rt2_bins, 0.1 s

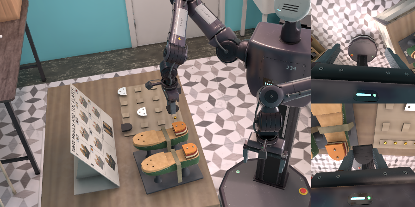R 271 -419 1015, 0 0 -100, -76 -65 0, 46. L 511 35 1109, 0 0 -100, 0 -100 0, 110. Base. Camera 1447 171 2241, -64 -36 -67, -43 90 -8

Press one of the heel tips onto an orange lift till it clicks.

0 129 131 127 126 129 129 176 128 128 128 128 128 128 0 128 128 128
